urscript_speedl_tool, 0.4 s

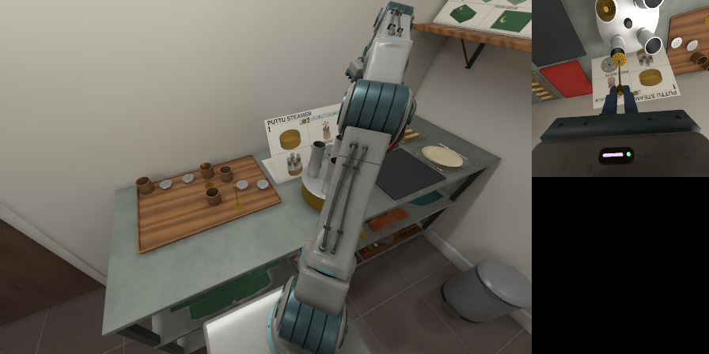R 298 301 698, -8 96 26, -96 0 -27, 11. Base. Head -23 44. Camera 1545, 0 70 71, 100 0 0

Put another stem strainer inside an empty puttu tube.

speedl(in_tool([0.006, -0.005, 0.012, 0.00, 0.00, 0.01]), a=5)
rq_move(254)
set_base([0.000, 0.000, 0.000])
set_head([0.00, 0.00])
